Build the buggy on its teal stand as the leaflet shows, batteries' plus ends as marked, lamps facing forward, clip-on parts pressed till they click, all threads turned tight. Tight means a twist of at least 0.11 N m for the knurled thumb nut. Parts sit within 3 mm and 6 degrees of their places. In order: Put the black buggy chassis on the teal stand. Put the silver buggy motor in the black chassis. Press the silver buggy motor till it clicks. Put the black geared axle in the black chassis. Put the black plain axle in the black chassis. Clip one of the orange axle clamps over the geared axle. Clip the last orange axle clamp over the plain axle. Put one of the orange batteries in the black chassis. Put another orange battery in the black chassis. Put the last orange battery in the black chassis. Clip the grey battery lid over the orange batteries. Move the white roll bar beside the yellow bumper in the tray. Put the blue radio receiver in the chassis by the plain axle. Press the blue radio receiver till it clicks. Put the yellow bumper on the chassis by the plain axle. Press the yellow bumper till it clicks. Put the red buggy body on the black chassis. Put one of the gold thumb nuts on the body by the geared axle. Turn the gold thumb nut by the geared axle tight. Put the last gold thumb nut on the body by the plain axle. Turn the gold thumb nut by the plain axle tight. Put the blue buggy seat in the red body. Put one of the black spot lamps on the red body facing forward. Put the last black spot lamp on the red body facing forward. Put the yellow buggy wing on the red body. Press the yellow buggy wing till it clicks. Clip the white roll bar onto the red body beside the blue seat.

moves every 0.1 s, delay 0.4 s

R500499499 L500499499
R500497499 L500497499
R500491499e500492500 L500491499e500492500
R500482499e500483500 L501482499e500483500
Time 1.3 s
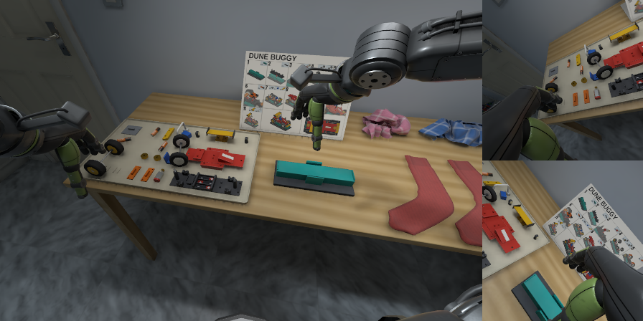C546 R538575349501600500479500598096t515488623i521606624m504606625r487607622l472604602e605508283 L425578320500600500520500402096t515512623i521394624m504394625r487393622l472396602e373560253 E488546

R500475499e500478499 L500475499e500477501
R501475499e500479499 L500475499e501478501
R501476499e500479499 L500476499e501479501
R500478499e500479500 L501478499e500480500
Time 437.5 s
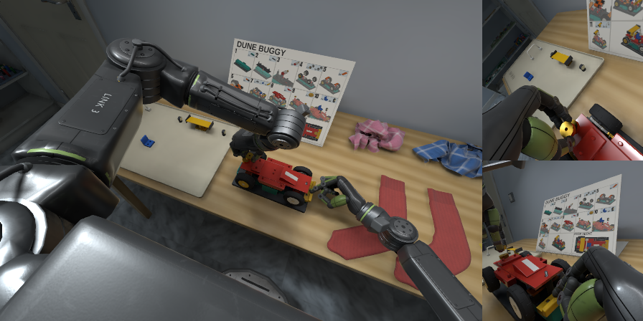C555 R555640322419552528508463593000t521544580i518541622m506543575r490540566l478539560e606609215 L512624339500600499574500433016t515470624i524438625m507439625r490457556l478458551e464551334 E522555

L545498482500496500500e540522479
L538501484500497500500e533527479
L525507489500498499500e521525484
Ri501495498 L514510494500498499500e512517489
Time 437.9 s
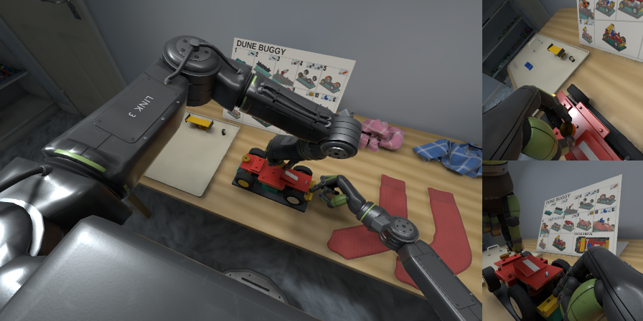C555 R554640322419552527508463593000t521544580i518541621m506543575r490540566l478539560e605609215 L534622330500600500579500438016t515470624i524438625m507439625r490457556l478458551e486553327 E522555

L505508498t501488497i498507498m500504499
Ri501494497 Lt501490497i499506498m500503499
hold
hold
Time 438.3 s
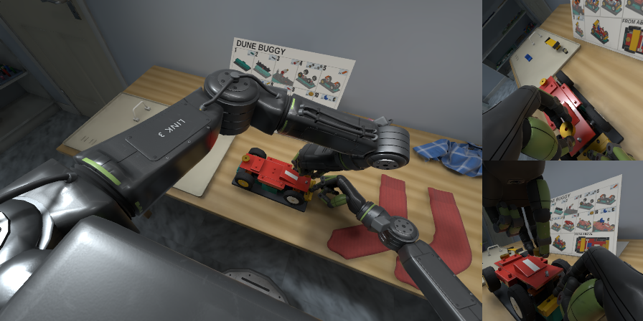C555 R554640322419552527508463593000t521544580i518542622m506543575r490540566l478539560e605609215 L548624325500600499582500442016t515470624i524438625m507439625r490457556l478458551e496563320 E522555

Ri501493497
hold
Ri502492496 L498499500
Ri501495497 L497500500
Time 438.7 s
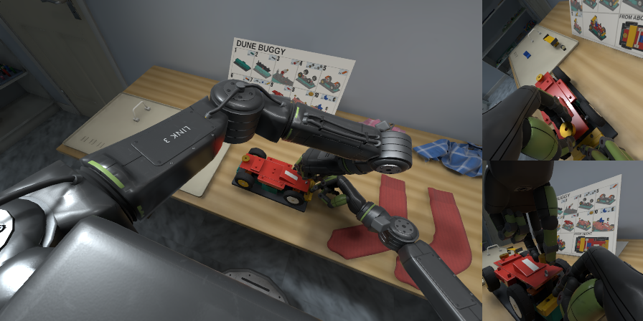C555 R555640322419552528508463593000t521544580i519541622m506543575r490540566l478539560e605609215 L549626324500600499582499443017t515470624i524438625m507439625r490457556l478458551e497563319 E522555

hold
Ri500497498
hold
hold
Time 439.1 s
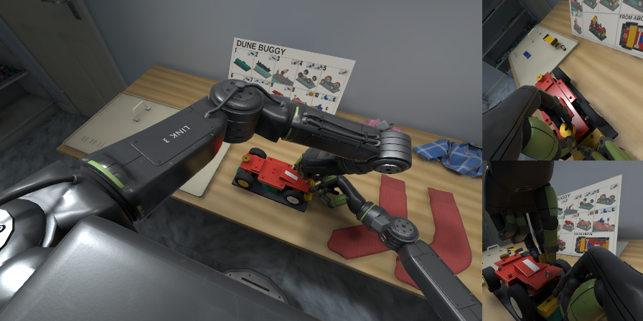C555 R554640322419552528508463593000t521544580i518541622m506543575r490540566l478539560e605609215 L549626324500600499582499443017t515470624i524438625m507439625r490457556l478458551e496563320 E522555

L498499498501501500500
L498499496501501501500
L498500497
Ri501495498 L499501498
L499504500
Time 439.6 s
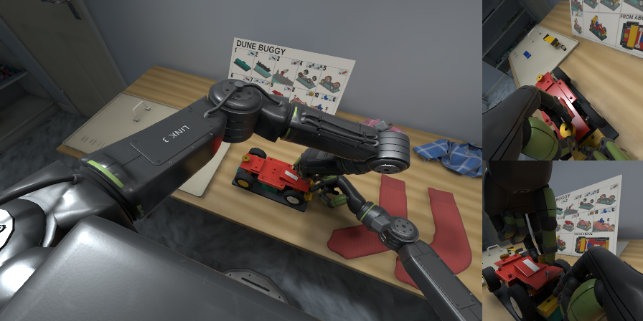C555 R554640322419552528508463593000t521544580i518542622m506543575r490540566l478539560e605609215 L549626324500600499582499443017t515470624i524438625m507439625r490457556l478458551e496563320 E522555

L499506500t502490497
L499504500
L499501500
hold
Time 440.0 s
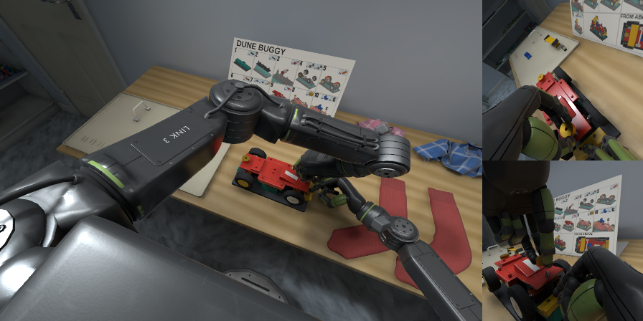C555 R554640322419552528508463593000t521544580i518541622m506543575r490540566l478539560e605609215 L548626323499600500581501442017t515470624i524438625m507439625r490457556l478458551e496564320 E522555

Ri500496498
hold
L498500500
Ri500497498 L498502501499499499500
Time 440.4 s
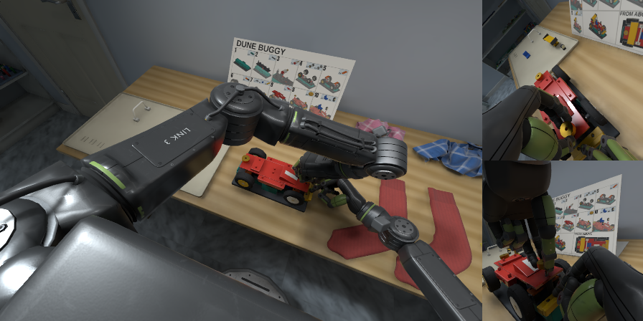C555 R554640322419552527508463593000t521544580i518541622m506543575r490540566l478539560e605609215 L548628323499600500581501442017t516470624i524438625m507439625r490457556l478458551e496565319 E522555

L498503501
L499503500
L499502499
hold
Ri500496498 Lt501488497i498508497m499505498
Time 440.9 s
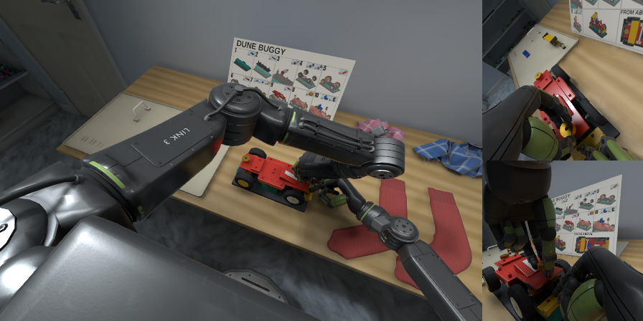C555 R554640322419552527508463593000t521544580i518542622m506543575r490540566l478539560e605609215 L548629324500600499582499443017t516470624i524438625m507439625r490457556l478458551e496565320 E522555

Lt501487497i498509498
Ri501495498 L499501499500504500500t501490497i499507498
L499502499500523500500t500496500i500502500m500501500e490505506
L499503499500544500500t500500499i501500500m501500500e475511513
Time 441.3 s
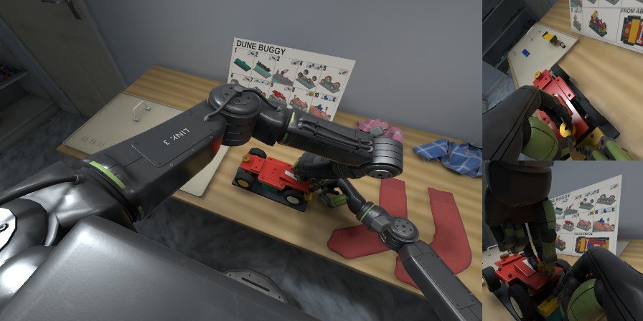C555 R554640322419552528508463593000t521544580i518542622m506543575r490540566l478539560e605609215 L548629324500600499582499443017t516470624i524438625m506439625r490457556l478458551e496565320 E522555

Ri501495497 L499503499500554500500t499500500
L500502499500556499500t500500499
L500501499500556499500t500499500i499502499e462489519
Ri500494498 L499500499500555500500
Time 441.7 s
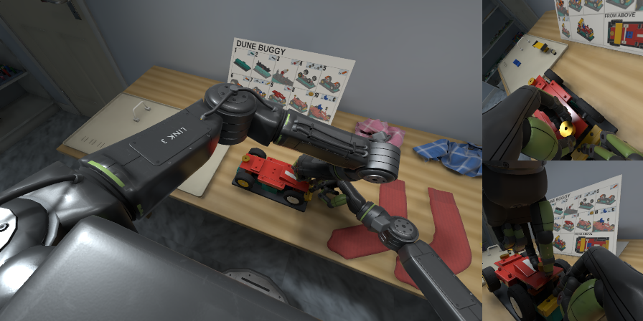C555 R554640322419552528508463593000t521544580i519541622m506543575r490540566l478539560e605609215 L548630324500600499560500420017t516470624i525437626m506439625r490457556l478458551e490567323 E522555

Ri501494497 L499498499500555499500
L500498499500556499500t501498500e456480514
L499499499500556499500i500502500
Ri502493497 L499499499499551499500t501498500i500503500
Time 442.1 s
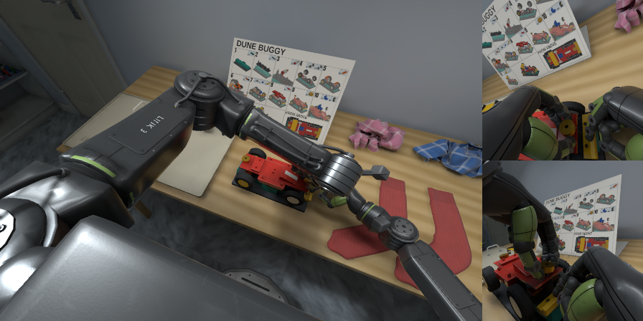C555 R555640322419553528508463593000t521544580i520541622m506543575r490540566l478539560e605610215 L548631324499600499482499402019t516471624i525437626m507439625r490457556l478458551e475563330 E522555

L500498500499532499500
L500498500500512499500i499504499
Ri502493497 Li499504499
Ri502494497
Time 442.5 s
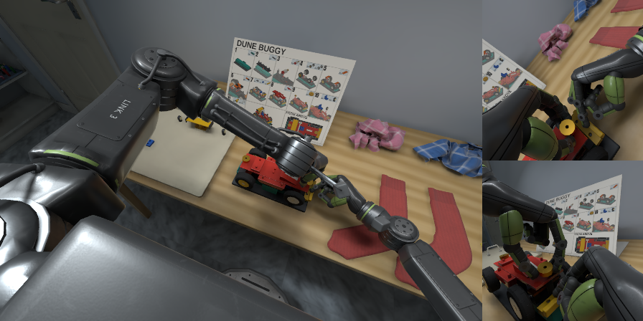C555 R555640322419552528508463593000t521544580i519540621m506543575r490540566l478539560e606609215 L548631323500600499416499445018t516470624i525436626m507439625r490457556l478458551e459555334 E522555

Li499504498
Ri501495497 Li499505498
Ri500497498 L500500500t501498499
Ri499499499 Le502497500
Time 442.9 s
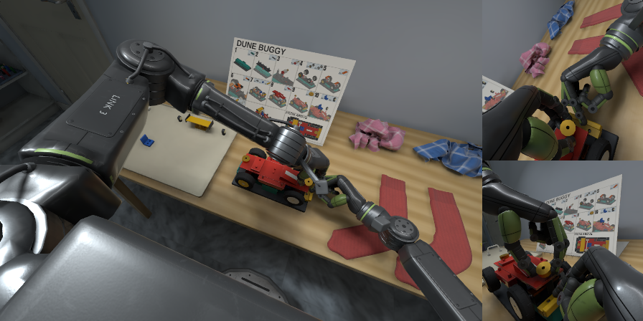C555 R555640322419552527508463593000t521543580i518541622m506543575r490540566l478539560e606609215 L548631324500600500411500454018t516471624i525437626m507439625r490457556l478458551e457554335 E522555

Ri499499499 Lt501497499
Ri499499499 L500499499
hold
Li499505499
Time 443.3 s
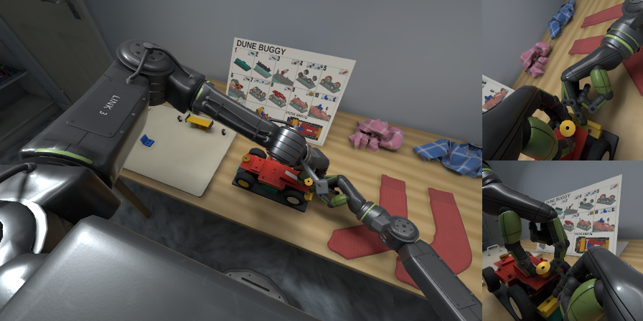C555 R555640322419552528508463593000t521544580i518541622m506543575r490540566l478539560e606609215 L548631324500600499411500454018t516471624i524437625m507439625r490457556l478458551e457554335 E522555

Ri499497499 Lt501496499
L501499499500501501500t501501499i499500499m500496500
Ri500496498 L502499499501502501500i499499499
L502499500501490501500t501502499
